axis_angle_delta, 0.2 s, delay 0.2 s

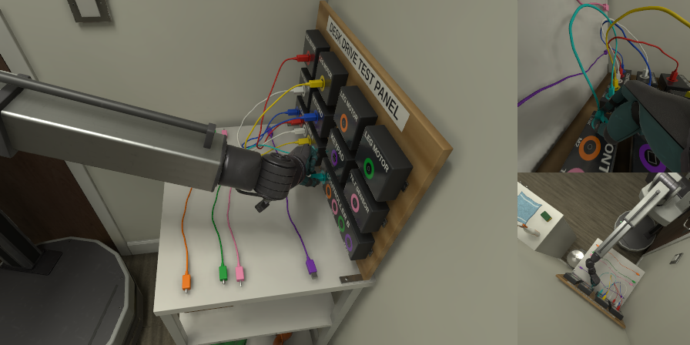R 883 233 90, 71 25 -66, -35 94 -2, 0, tips 18 36 121, 16 66 123, 7 33 70, -8 29 65, -18 31 57. Base. Camera 803 -301 644, -8 69 -72, 99 13 2

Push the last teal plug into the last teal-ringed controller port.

position: -1.4 -0.5 1.0; rotation: 0.17 -0.80 -0.57 0.1; gripper: 0.0; thumb: 0.0 -0.1 0.0; index: 0.0 0.0 -0.1; middle: 0.0 0.0 0.0; ring: 0.0 0.0 -0.1; little: 0.0 0.0 0.1
base: 0.0 0.0 0.0
